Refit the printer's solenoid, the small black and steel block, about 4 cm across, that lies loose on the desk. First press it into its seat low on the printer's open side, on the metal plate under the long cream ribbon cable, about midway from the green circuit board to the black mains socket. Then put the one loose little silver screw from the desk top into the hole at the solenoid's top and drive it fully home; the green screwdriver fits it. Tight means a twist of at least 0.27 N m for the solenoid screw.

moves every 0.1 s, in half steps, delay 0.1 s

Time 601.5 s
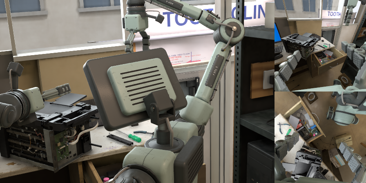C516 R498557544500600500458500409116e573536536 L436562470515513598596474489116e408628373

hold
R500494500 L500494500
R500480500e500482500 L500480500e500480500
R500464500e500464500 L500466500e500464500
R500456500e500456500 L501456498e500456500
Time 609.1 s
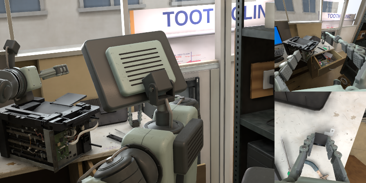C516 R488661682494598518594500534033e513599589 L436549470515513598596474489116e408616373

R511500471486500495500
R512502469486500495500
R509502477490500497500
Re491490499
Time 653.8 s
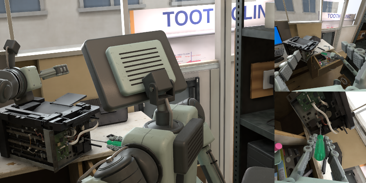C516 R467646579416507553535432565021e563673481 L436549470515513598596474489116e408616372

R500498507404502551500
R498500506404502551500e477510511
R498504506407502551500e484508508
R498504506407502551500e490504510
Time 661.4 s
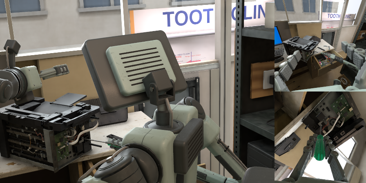C516 R467647579416494554476415453021e588661498 L436549470515513598596474489116e408615372

R495500504414502547500
R493500503407502551500
R493498503405502553500
R493498503405502553500e406536452
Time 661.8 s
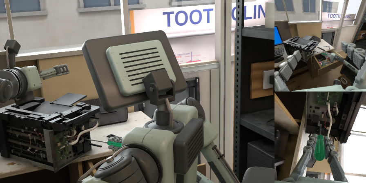C516 R467646579417502555508402516021e576668487 L436549470515513598596474489116e408615372

R493496503405502553500e438524483
R495496504405502553500e470514508
R495496506405502553500e489510522
R497498508405502553500e483512520
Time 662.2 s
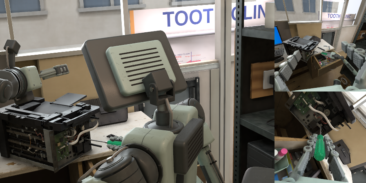C516 R467646579415509551539446575021e563673482 L436549470515513598596474489116e408615372

R497498508405502553500e478512514
R495500506405504553500e474510509
R495500506404504551500e480508508
R495502506404504551500e472510502
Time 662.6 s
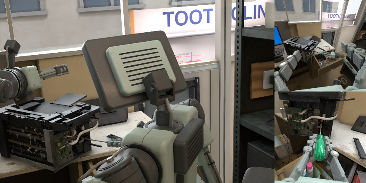C516 R467646579411511545546516587021e561675486 L436549470515513598596474489116e408615372

R495502506404504551500e482506502
R495504506404504551500e484506498
R495504506405502550500e494502501
R494504505404502551500e489502495
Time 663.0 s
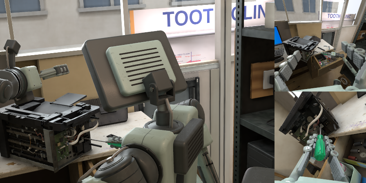C516 R468646580408505538521589541021e559676486 L436549470515513598596474489116e408616372

R494504505402502550500e499498494
R492504504403502549500e504498495
R492504504403502549500e509496494
R492504504403502549500e518494496
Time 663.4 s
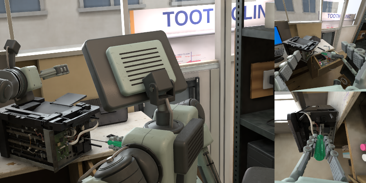C516 R468646580407496538484594470021e560675485 L436549470515513598596474489116e408616372

R492504504403500549500e512494494
R490504503402500550500e512494494
R490504500404500551500e513494492
R490502500405500550500e506496492
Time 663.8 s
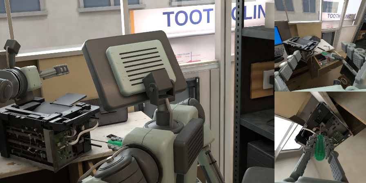C516 R468647580410491542459547422021e563673482 L436549470515513598596474489116e408615372

R490502503406498548500e512494501
R490502503417498544500e504498501
R490502503429498537500e511498505
R490500500447500529500e505500506
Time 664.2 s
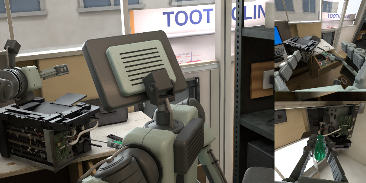C516 R467647579414490550456465417021e565672480 L436549470515513598596474489116e408616372

R490500503466498517500e492504501
R492500504481498509500e486506502
hold
hold
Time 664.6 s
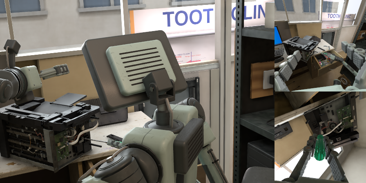C516 R467647579415492552461443427021e566671479 L436549470515513598596474489116e408615372

hold
R496500499
R500500497
R501500498
hold
